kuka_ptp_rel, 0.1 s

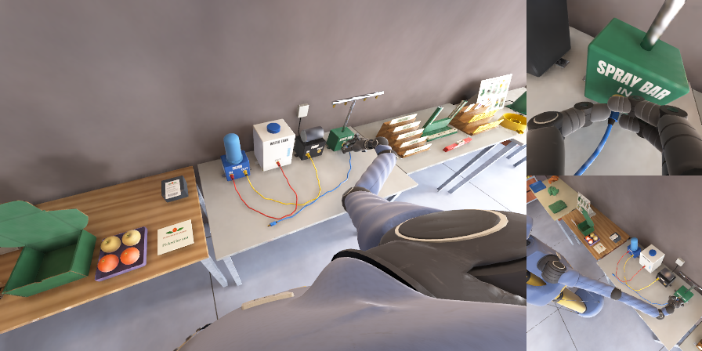R joints 31 28 67 49 -52 -55 52, 793 -952 59, 76 -2 -65, 19 -95 25, 3, tips 0 -17 161, 15 0 156, -15 18 162. Torso joints 876. Base. Head -24 49. Camera 125 -40 889, 60 -26 -76, -41 -91 0

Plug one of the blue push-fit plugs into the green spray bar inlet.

PTP_REL {A1 -0.37, A2 -0.54, A3 0.34, A4 0.95, A5 0.01, A6 0.41, A7 0.13}
GRIP(18.0)
SET_thumb({thumb_x 0.0, thumb_y -2.2, thumb_z -0.9})
SET_index({index_x 0.0, index_y 12.8, index_z 1.9})
SET_middle({middle_x 0.0, middle_y 3.2, middle_z -1.0})
